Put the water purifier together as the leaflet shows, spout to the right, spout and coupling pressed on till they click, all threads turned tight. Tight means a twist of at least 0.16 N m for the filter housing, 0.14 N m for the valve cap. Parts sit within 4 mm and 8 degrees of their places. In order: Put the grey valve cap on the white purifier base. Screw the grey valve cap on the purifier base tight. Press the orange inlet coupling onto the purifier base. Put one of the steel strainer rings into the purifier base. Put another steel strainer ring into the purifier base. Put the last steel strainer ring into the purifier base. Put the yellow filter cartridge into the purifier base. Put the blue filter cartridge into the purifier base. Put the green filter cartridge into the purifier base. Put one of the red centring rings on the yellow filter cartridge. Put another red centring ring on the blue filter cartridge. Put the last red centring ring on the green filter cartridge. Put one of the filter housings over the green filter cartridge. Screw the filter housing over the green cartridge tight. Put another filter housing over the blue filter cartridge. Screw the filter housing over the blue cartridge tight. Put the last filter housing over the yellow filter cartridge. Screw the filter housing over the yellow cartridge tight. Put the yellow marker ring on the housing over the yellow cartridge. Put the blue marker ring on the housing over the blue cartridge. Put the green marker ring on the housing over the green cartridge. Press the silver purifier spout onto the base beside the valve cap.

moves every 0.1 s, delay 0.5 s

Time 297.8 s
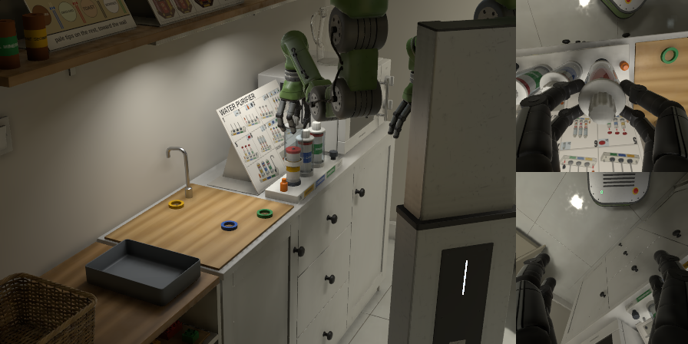C522 R622683769500600500404500471126t518426647i518574647m482574647r482426647e658648707 L530691784500600499443499418042t519529646i518471646m482471646r482530646e553649714

L499504499501512500500
L500501499500523500500
L501501498500536500500
L501501498500546500500
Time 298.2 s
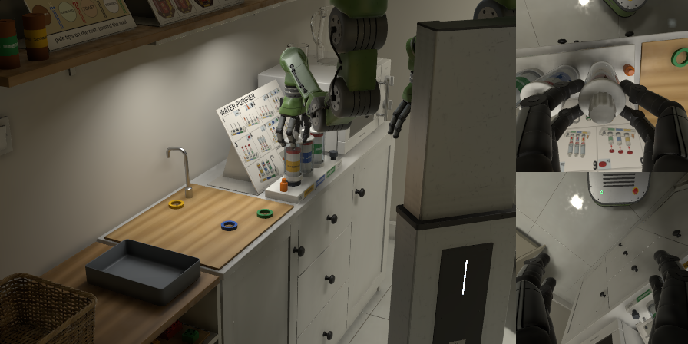C522 R622683769500600500404500471126t518426647i518574647m482574647r482426647e658648707 L530699784500600500443500418042t519529646i518471646m482471646r482530646e553653712

L501501499500550500500
L501501499500551500500
L501501498500551500500t499487497i501519495m501519495r501480494
L500501498500551500500
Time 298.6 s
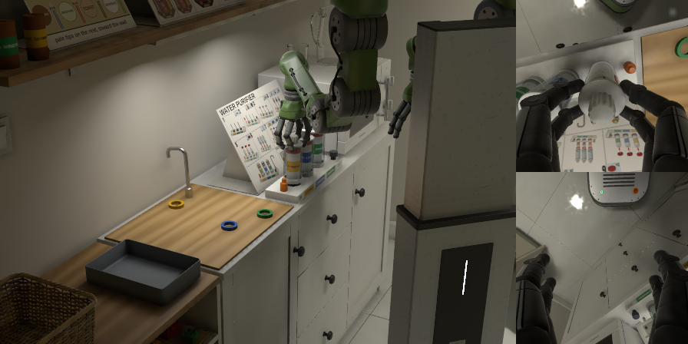C522 R622683769500600500404500471126t518426647i518574647m482574647r482426647e658648707 L530700784500600500420500440042t519529646i518471646m482471646r482530646e553652712

L501501499500551500500
L501501499500551500500
L501501498500551500500i501519495m501519495r501480495
L501501499500550500500i501519495m501519495r501480494
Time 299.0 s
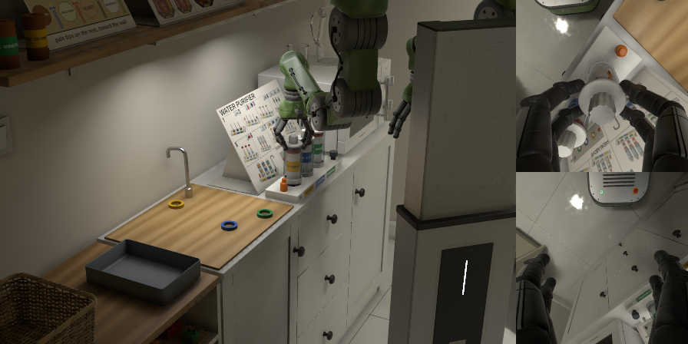C522 R622683769500600500404500471126t518426647i518574647m482574647r482426647e658648707 L530700784500600500401500511042t519529646i518471646m482471646r482530646e553650712

L501501499500550500500i501519495m501519495r501480494
L501501498500551500500i501519495m501519495r501480495
L501501498500551500500i501519495m501519495r501480495
L501501499500550500500i501519495m501519495r501480494
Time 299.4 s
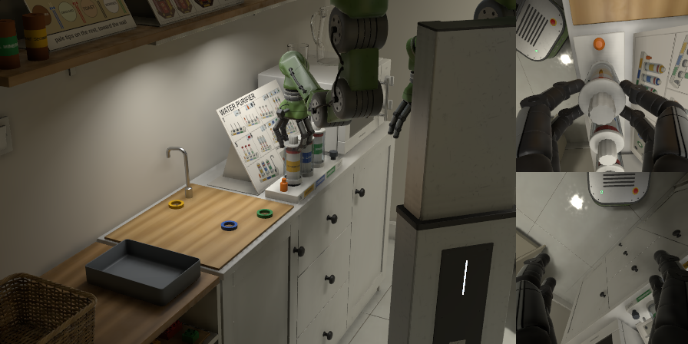C522 R622683769500600500404500471126t518426647i518574647m482574647r482426647e658648707 L530700784500600500429500570042t519529646i518471646m482471646r482530646e553647711

L501501498500550500500i501519495m501519495r501480494
L501501498500551500500i501519495m501519495r501480494
L501501499500551500500i501519495m501519495r501480494
L501501498500549500500i501519495m501519495r501480494
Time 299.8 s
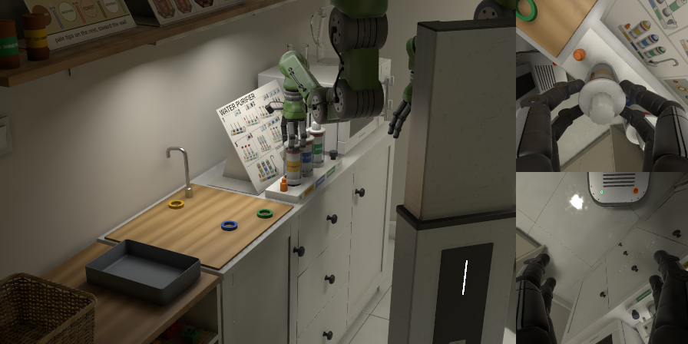C522 R622683769500600500404500471126t518426647i518574647m482574647r482426647e658648707 L530700784500600500496500600042t519529646i518471646m482471646r482530646e553645711

L501501498500541500500i501519495m501519495r501480495
L501501499500531500500i501519495m501519495r501480495
L501501498500517500500i501519495m501519495r501481495
Li501519495m501519495r501480495e499492501
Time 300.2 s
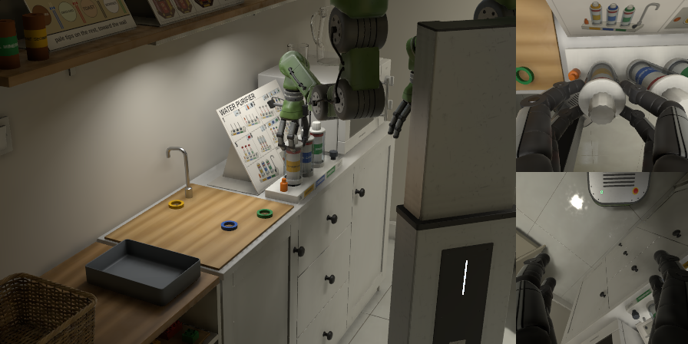C522 R622683769500600500404500471126t518426647i518574647m482574647r482426647e658648707 L530700784500600500566500575042t519529646i518471646m482471646r482529646e553642711

Li501519495m501519495r501480495
Li501519495m501519495r501480495
Lt499490498i501515497m501515497r501485497
Lt500497499i500505499m500505499r500495499
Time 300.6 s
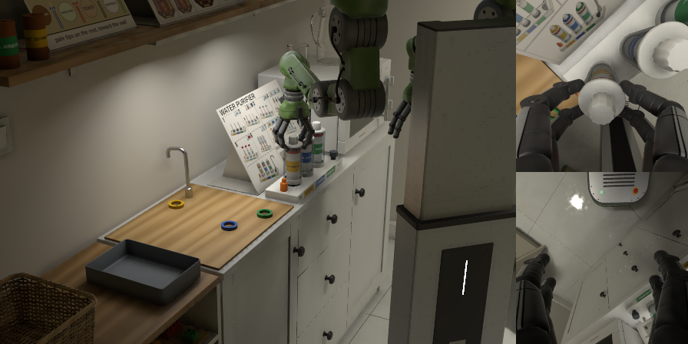C522 R622683769500600500404500471126t518426647i518574647m482574647r482426647e658648707 L530700784500600500596500529042t519529646i518470646m482471646r482529646e554640710

Lt500501500i500499500m500499500r500501500
Lt500501500i500499500m500499500r500501500
Lt500502500i500499500m500499500r500502500
Lt500502500i500498500m500498500r500502500
L500500499t500506500i500495500m500495500r500505500
L500499499500500500500t500506500i500495500m500495500r500505500
Lt500504500
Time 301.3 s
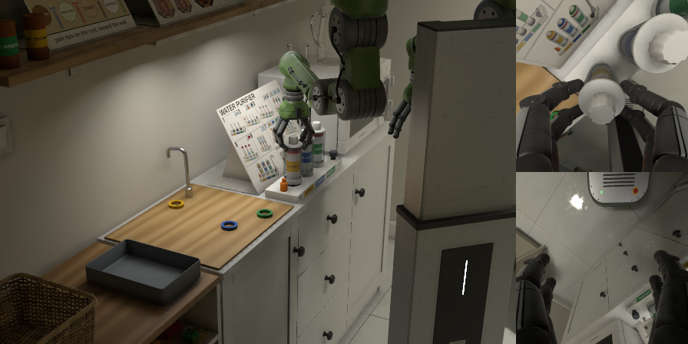C522 R622683769500600500404500471126t518426647i518574647m482574647r482426647e658648707 L530700784500600500596500528046t519530646i518468646m482469646r482531646e554639710

hold
L500499499500498500500
L500500499500488500500
L500500499500475500500
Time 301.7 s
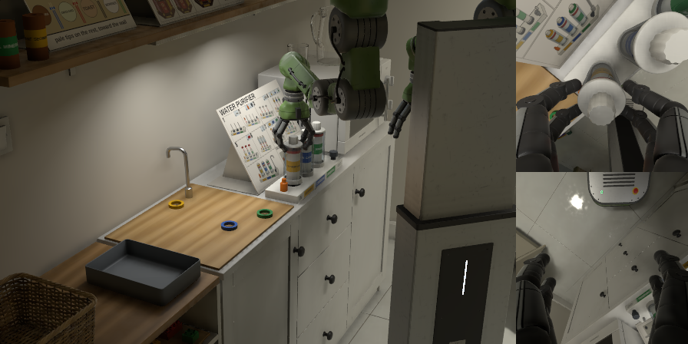C522 R622683769500600500404500471126t518426647i518574647m482574647r482426647e658648707 L530701784500600500596500528055t519536646i518464646m482465646r482535646e554639710

L501499500500461500500e500503501
L501499500500451500500
L501499499500447500500
L500499499500447500500
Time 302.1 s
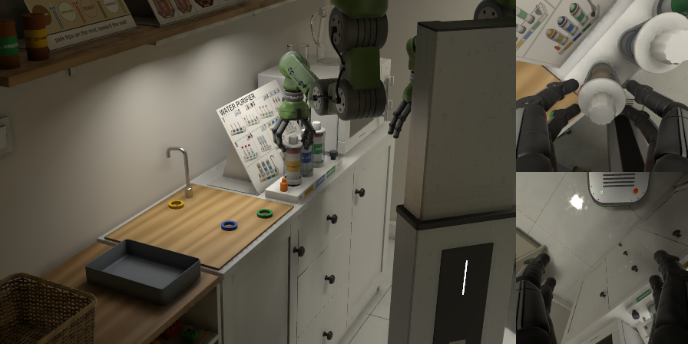C522 R622683769500600500404500471126t518426647i518574647m482574647r482426647e658648707 L530701784500600500592500540058t519537646i518463646m482463646r482537646e553640710

L500499499500446500500
L500500499500446500500
L501500499500447500500
L501499499500447500500
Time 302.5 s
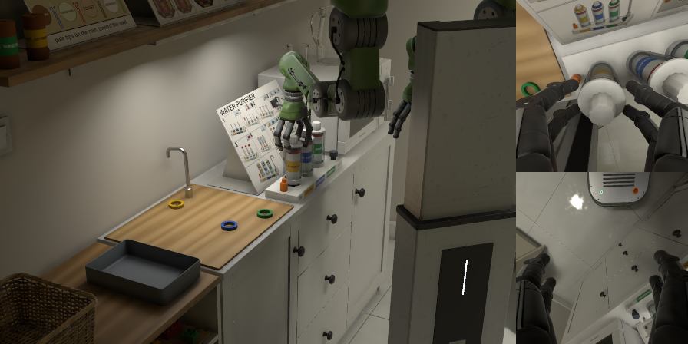C522 R622683769500600500404500471126t518426647i518574647m482574647r482426647e658648707 L530701784500600500551500586058t519537646i518463646m482463646r482537646e553642711

L500499499500446500500
L500499499500446500500
L500500499500447500500
L501499499500447500500
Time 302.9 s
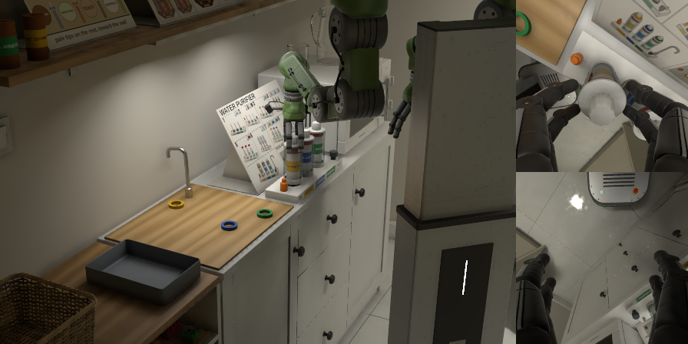C522 R622683769500600500404500471126t518426647i518574647m482574647r482426647e658648707 L530701784500600500474500597058t519537646i518463646m482463646r482537646e553646711

L500499499500446500500e500503502
L500499499500446500500
L500500499500447500500
L501499499500447500500
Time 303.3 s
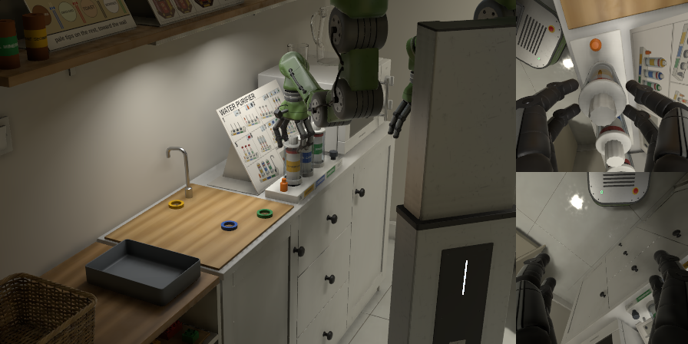C522 R622683769500600500404500471126t518426647i518574647m482574647r482426647e658648707 L530701784500600500413500549058t519537646i518463646m482463646r482537646e553649711

L501499499500446500500
L501500499500446500500
L500499500500446500500
L500499499500448500500t499498500i500503500m500502500r500497500
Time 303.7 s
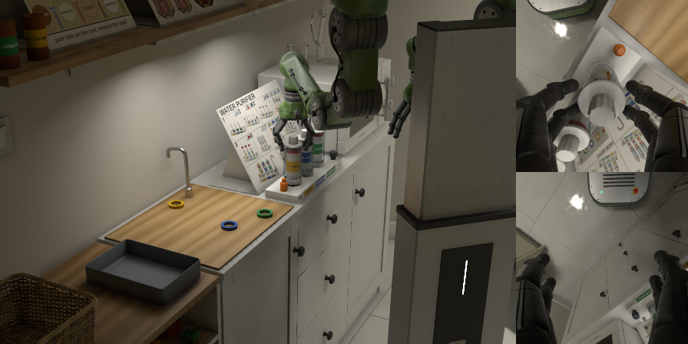C522 R622683769500600500404500471126t518426647i518574647m482574647r482426647e658648707 L530701784500600500404500471058t519537646i518463646m482463646r482537646e553651711

L500499499500457500500t499495500i500505500m500505500r500495500
L500500499500468500500
L500499499501482500500t500495500i500505500m500504500r500495500
Lt500496500i500505500m500504500r500495500
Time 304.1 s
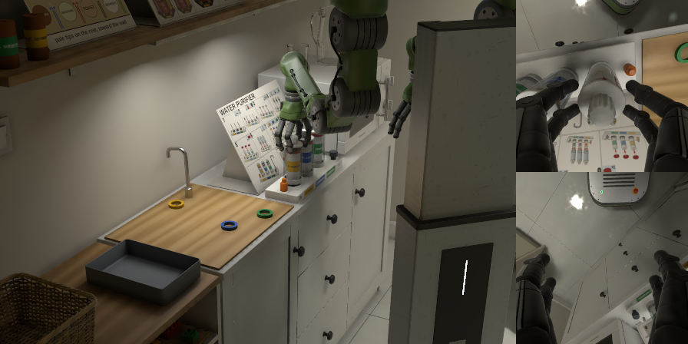C522 R622683769500600500404500471126t518426647i518574647m482574647r482426647e658648707 L530701784500600500464500407058t519537646i518463646m482463646r482537646e553654712

Lt500496500i500505500m500504500r500495500
L501500499500502500500t500498500
L501500499500512500500t500493498i500512497m500511497r500489497
L501500499500524500500t500487497i500520495m500519496r500481495
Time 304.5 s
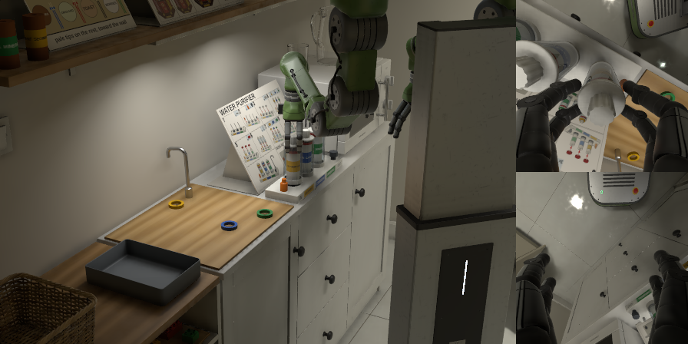C522 R622683769500600500404500471126t518426647i518574647m482574647r482426647e658648707 L530700784500600500502500400049t518532646i518467646m482467646r482532646e553656713

L501500499500537500500t500486496i500521494m500520495r500479494
L501499499500547500500
L501499499500551500500
L501500499500552500500
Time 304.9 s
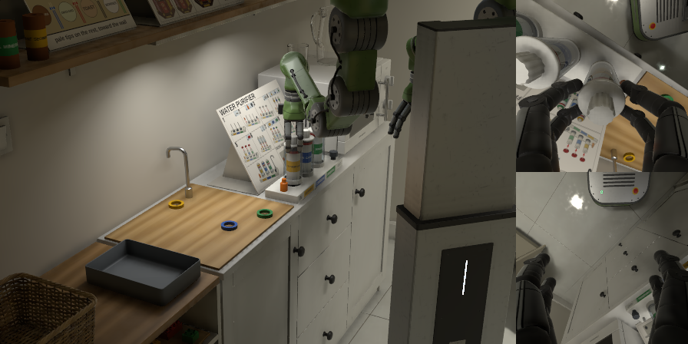C522 R622683769500600500404500471126t518426647i518574647m482574647r482426647e658648707 L530701784500600500491500400045t518530646i518469646m482469646r482530646e553655712

L501500499500551500500
L501499499500551500500
L501499499500552500500
L501499498500552500500
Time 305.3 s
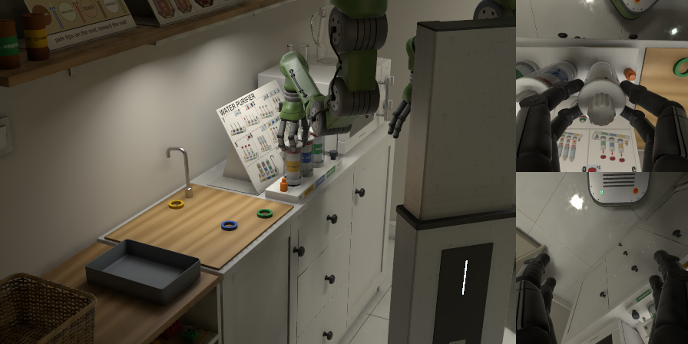C522 R622683769500600500404500471126t518426647i518574647m482574647r482426647e658648707 L530701784500600500430500429044t518529646i518470646m482470646r482530646e553654712

L501499498500551501500
L501499498500551501500
L501499498500552500500
L501500498500552500500
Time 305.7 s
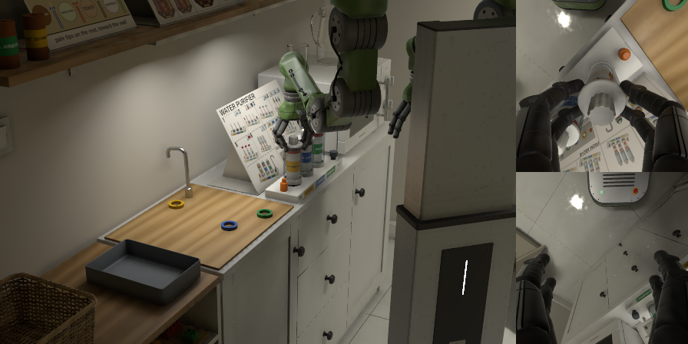C522 R622683769500600500404500471126t518426647i518574647m482574647r482426647e658648707 L530701784500600500401500489044t519529646i518470646m482470646r482530646e553651712

L501500498500552500500
L501499498500551500500
L501499498500551500500
L501500499500552500500
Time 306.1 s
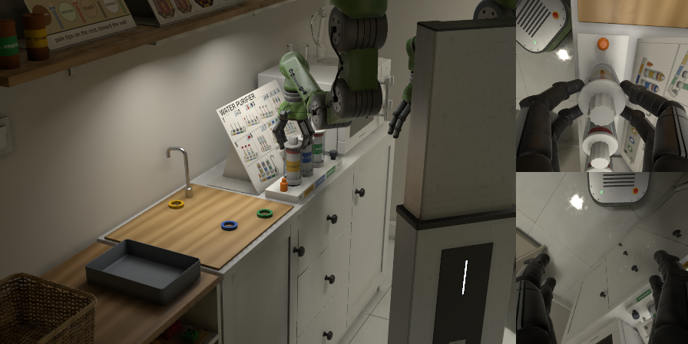C522 R622683769500600500404500471126t518426647i518574647m482574647r482426647e658648707 L530701784500600500421500561044t519530646i518470646m482470646r482530646e553649711

L501500499500552500500
L500499498501552500500
L500499498501551500500
L500500499500551500500
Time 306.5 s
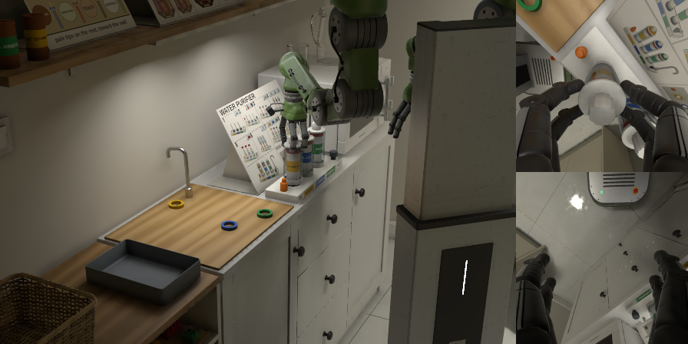C522 R622683769500600500404500471126t518426647i518574647m482574647r482426647e658648707 L530701784500600500495500600044t519530646i518470646m482471646r482530646e553646711

L501499499500552501500
L501499499501552500500
L500499499500551500500
L500499499500550500500
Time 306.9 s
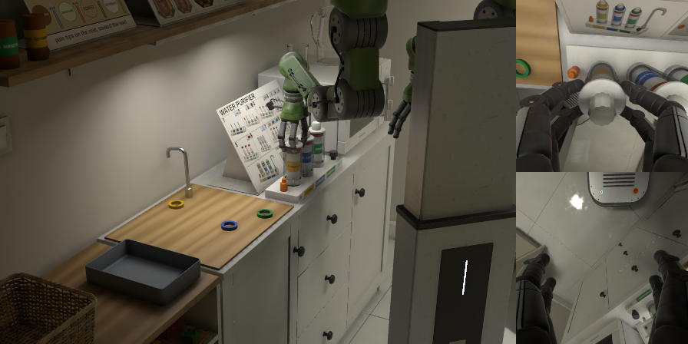C522 R622683769500600500404500471126t518426647i518574647m482574647r482426647e658648707 L530701784500600500566500575044t519530646i518470646m482471646r482530646e553644711

L501499499500542500500
L501499499500531500500
L501499499500517500500
Le500489499
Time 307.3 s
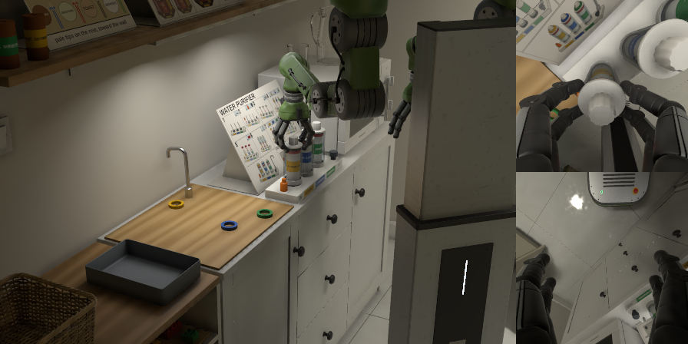C522 R622683769500600500404500471126t518426647i518574647m482574647r482426647e658648707 L530701784500600500600500508044t519530646i518470646m482470646r482530646e553641711

L501499499501501500500e500491500
hold
L500499499500500500500
hold
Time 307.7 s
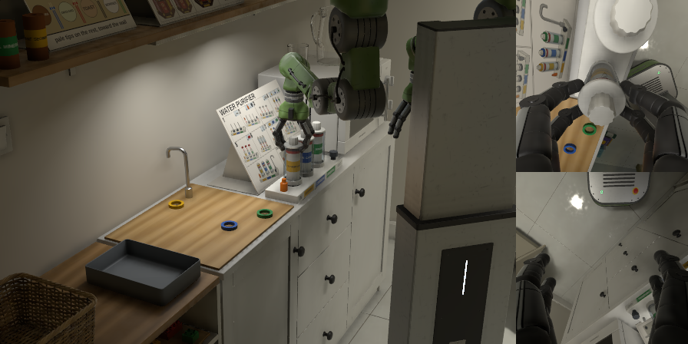C522 R622683769500600500404500471126t518426647i518574647m482574647r482426647e658648707 L530701784500600499596500471044t519529646i518470646m482470646r482530646e553639711

hold
hold
hold
hold
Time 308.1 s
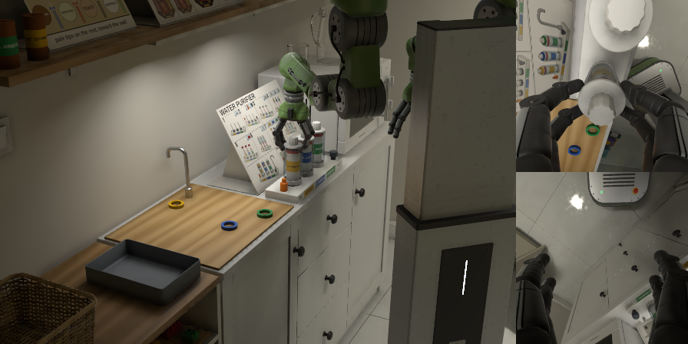C522 R622683769500600500404500471126t518426647i518574647m482574647r482426647e658648707 L530701784500600500595500470044t519529646i518470646m482470646r482530646e554637711

L500499498
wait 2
Lt500494499i500510498m500509498r500490498
Lt500501500i500501500m500501500r500499500
Li500499500m500499500r500501500
Lt500501500i500499500m500499500r500501500
